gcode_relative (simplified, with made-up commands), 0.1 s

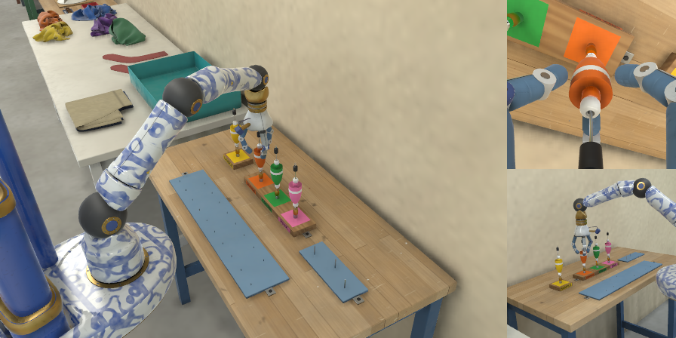R 628 40 146, 0 0 -100, 42 91 0, 47, tips 0 -32 146, 27 16 146, -27 16 147. Base. Camera -287 -910 979, 56 60 -57, 71 -71 -5

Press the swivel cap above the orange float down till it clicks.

G91 G1 X-0.4 Y0.0 Z-4.8 A0.0 B0.0 C0.0 S47.2
